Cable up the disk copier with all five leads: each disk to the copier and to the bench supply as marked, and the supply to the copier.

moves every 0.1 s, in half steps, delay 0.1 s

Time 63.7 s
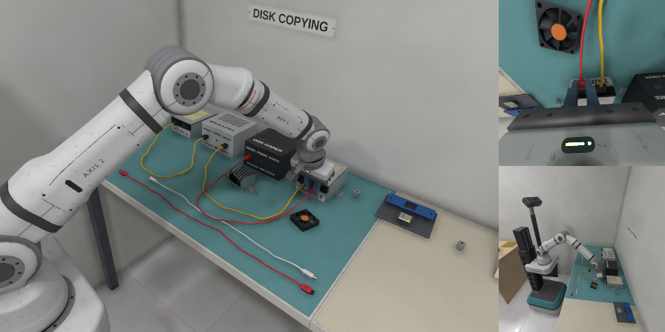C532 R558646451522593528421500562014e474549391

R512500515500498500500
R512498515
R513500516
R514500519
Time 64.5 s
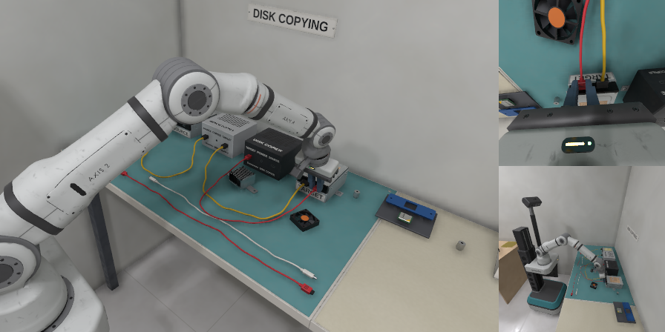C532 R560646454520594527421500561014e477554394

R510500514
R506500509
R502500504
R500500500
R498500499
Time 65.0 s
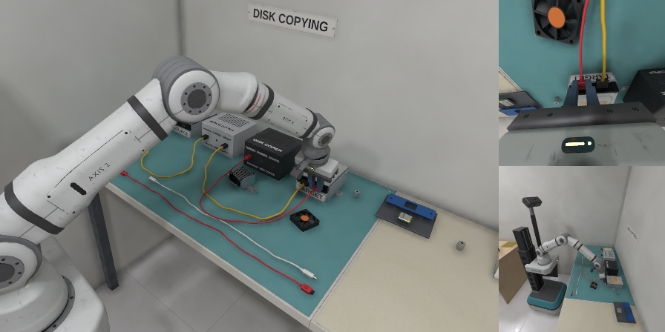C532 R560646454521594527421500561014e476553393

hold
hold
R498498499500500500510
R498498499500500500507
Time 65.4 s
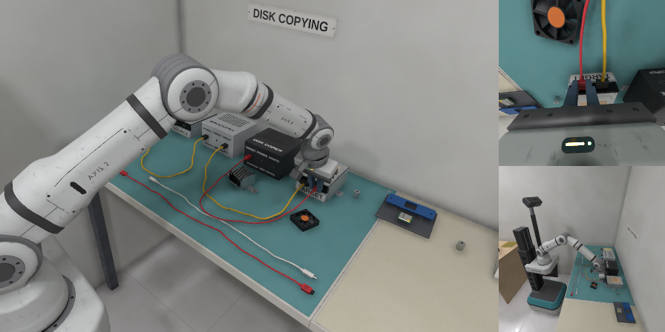C532 R560646454522593528421500561014e476552393

hold
hold
R499500497
R496494495
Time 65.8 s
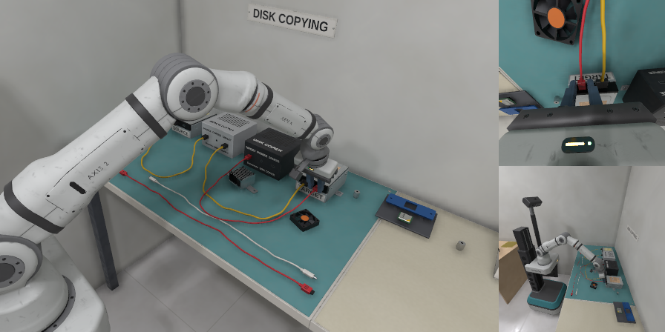C532 R560646454522593528421500561021e476552393

R492484490500502500500
R487472480500508500500
R481464464500516500500
R479466445500528500500
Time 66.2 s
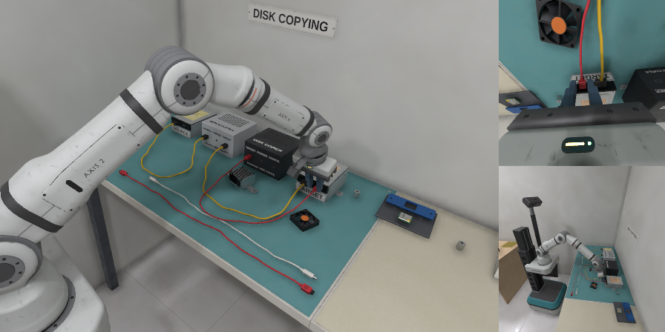C532 R558642451523593528423500564021e474549391

R480476429499538502500
R480490410499548502500
R480496391500554500500
R478498380500556500500
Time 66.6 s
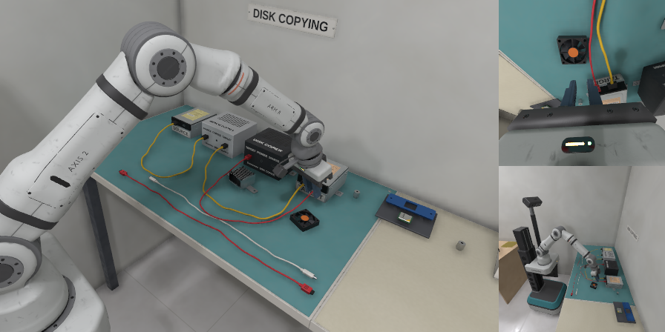C532 R554638435530593520444500583021e467539385

R478498378500556500500
R479500376499556502500
R479500376499556502500
R479500376499556502500
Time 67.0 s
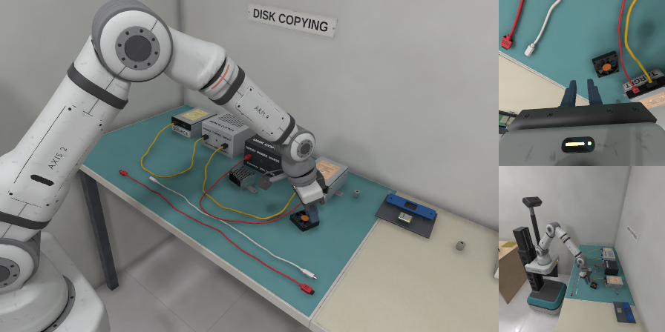C532 R549638410535593508481499598021e461530375

R479500376500558500500
R480504381500558500500
R480508391497556501500
R485522414497556501500
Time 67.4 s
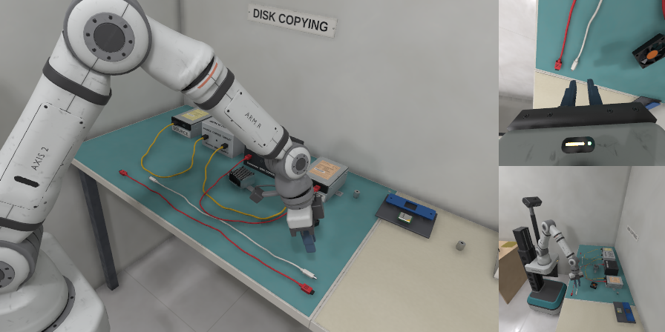C532 R545639385535593494521498598021e457525367

R490532438499554502500
R496542466500546500500
R499542487500536500500
R499534497500524500500
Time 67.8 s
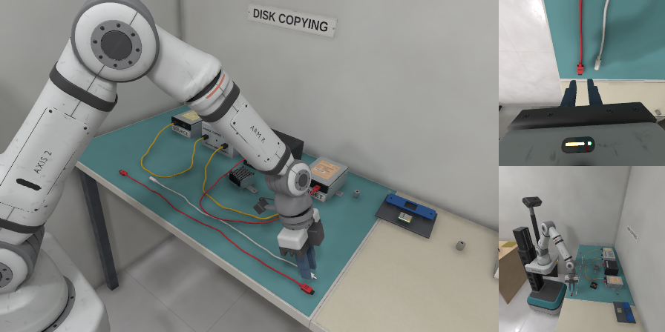C532 R543646374530594482553499585021e460526365

R498522499499514502500
hold
hold
hold
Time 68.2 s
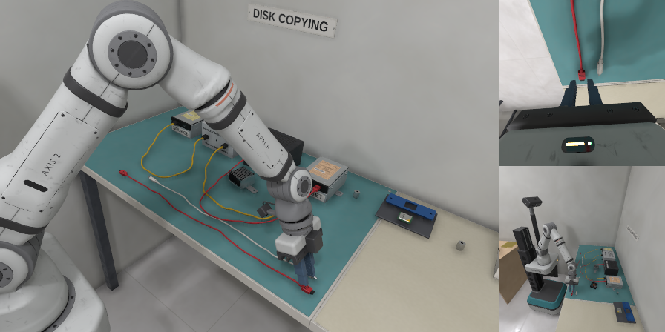C532 R543649374528594479561500580021e464529367

R500504500501500498500
R500508500501502498500
R500516500
R500522500500502500500
R500528500500502500500
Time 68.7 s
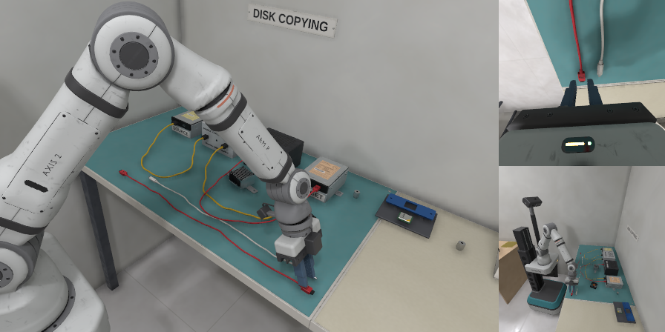C532 R543651374528594479561499579021e464530367

R500528500
R500520500
R498512499500500500479
hold
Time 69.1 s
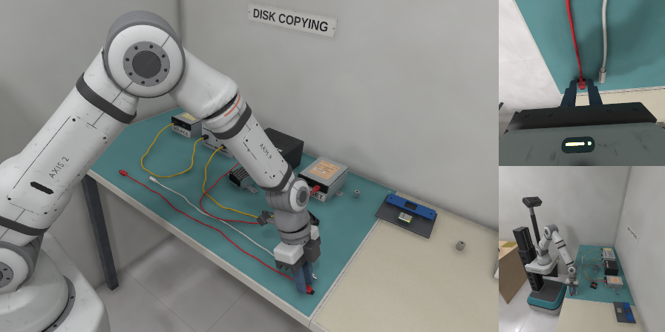C532 R543656374528594479562499578021e467532368

R500502500
hold
R499498502
R496488502
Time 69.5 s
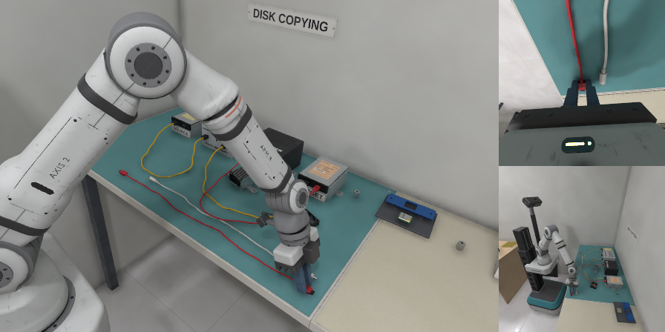C532 R543657374528594479562499578014e468533368

R494474506
R488452511500494500500
R484434521500488500500
R478432541500476500500
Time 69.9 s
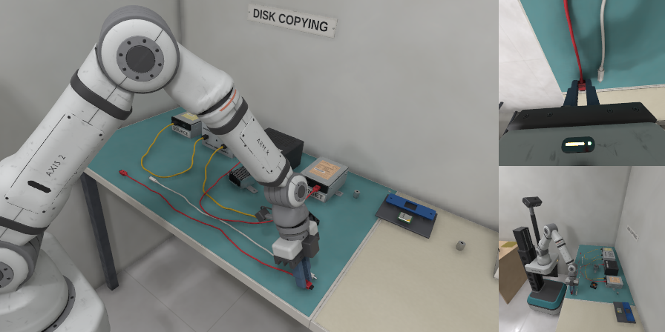C532 R542652375529594479561499579014e464530368

R477444564500464500500
R476466594500452500500
R476484613500444500500
R476496628500440500500
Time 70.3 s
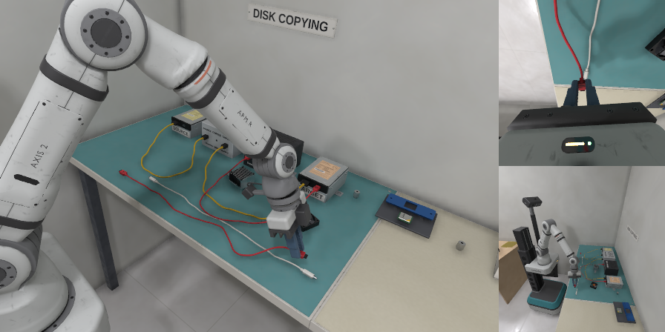C532 R537641388533593487540499591014e454524369

R476500635500440500500
R476500635502440501500
R476500635503440499500
R476500635503440499500
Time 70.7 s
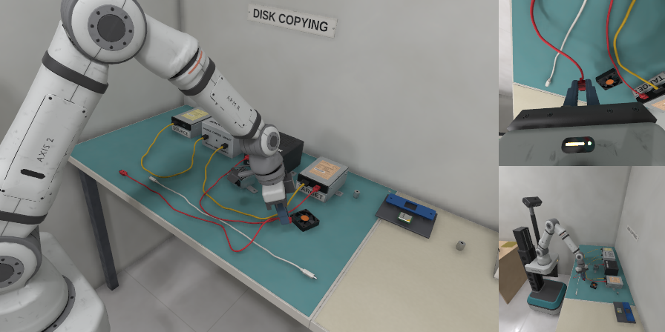C532 R532640415536593501499500600014e452525377

R475500637500442500500
R475500637502442501500
R476500635502440501500
R476500631503440499500
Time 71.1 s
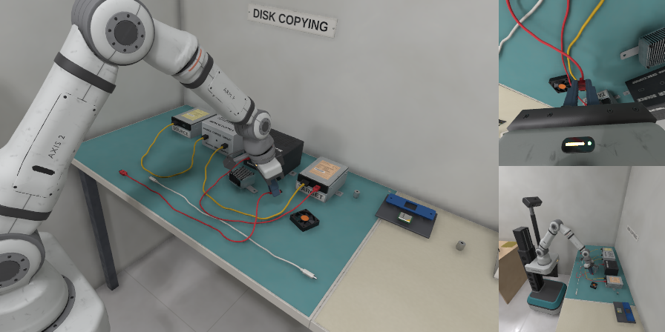C532 R527640442532593515458500591014e452528387

R477502622503444499500
R482506601502454501500
R489510574502466501500
R498518547502480501500
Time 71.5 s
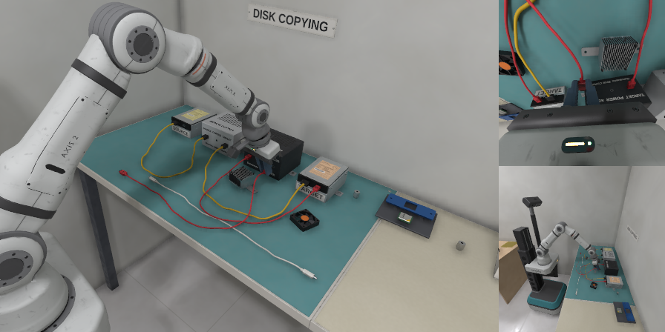C532 R522641467524593527427499568014e454535397

R504524527501490498500
R507522514
R508514513
R506506509
